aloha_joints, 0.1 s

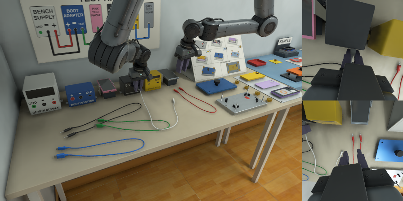R joints -7 32 -60 124 12 -89 54, 225 -83 147, 17 -1 -99, -3 -100 0, 29. L joints 7 28 -51 97 -31 -63 70, 350 103 49, 24 -6 -97, -26 -96 0, 15. Torso joints 622. Base. Camera -410 654 543, 65 -55 -52, -64 -77 1
[0.127, 0.491, -0.897, 1.686, -0.547, -1.104, 1.224, 0.16, -0.117, 0.550, -1.052, 2.164, 0.216, -1.557, 0.951, 0.31, 0.622, 0.000, 0.000, 0.000]

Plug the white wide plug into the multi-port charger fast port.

[0.121, 0.509, -0.915, 1.701, -0.516, -1.096, 1.219, 0.00, -0.116, 0.550, -1.053, 2.164, 0.216, -1.557, 0.952, 0.31, 0.622, 0.000, 0.000, 0.000]
